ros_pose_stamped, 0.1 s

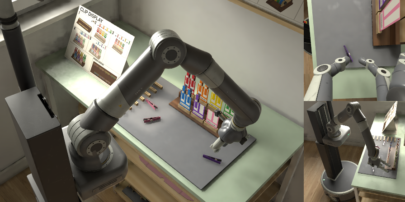R 571 -118 91, -6 29 -96, 99 11 -3, 24, tips 0 -25 176, 30 125 157, 0 23 178, -30 124 157. Base. Camera -231 -852 1361, 38 61 -69, 84 -54 0
pose: {position: {x: 0.5708, y: -0.1181, z: 0.0913}, orientation: {x: -0.660, y: -0.736, z: -0.088, w: 0.118}}
gripper: {position: 0.0242}
thumb: {thumb_x: 0.0000, thumb_y: -0.0248, thumb_z: 0.1755}
index: {index_x: 0.0303, index_y: 0.1246, index_z: 0.1571}
middle: {middle_x: 0.0000, middle_y: 0.0228, middle_z: 0.1781}
ring: {ring_x: -0.0303, ring_y: 0.1238, ring_z: 0.1575}
base: {forward: 0.0000, left: 0.0000, turn_left: 0.000}

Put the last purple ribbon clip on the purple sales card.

pose: {position: {x: 0.5627, y: -0.1301, z: 0.0771}, orientation: {x: -0.558, y: -0.824, z: -0.063, w: 0.078}}
gripper: {position: 0.0253}
thumb: {thumb_x: 0.0000, thumb_y: -0.0256, thumb_z: 0.1757}
index: {index_x: 0.0303, index_y: 0.1246, index_z: 0.1572}
middle: {middle_x: 0.0000, middle_y: 0.0234, middle_z: 0.1783}
ring: {ring_x: -0.0303, ring_y: 0.1248, ring_z: 0.1565}
base: {forward: 0.0001, left: 0.0000, turn_left: 0.000}
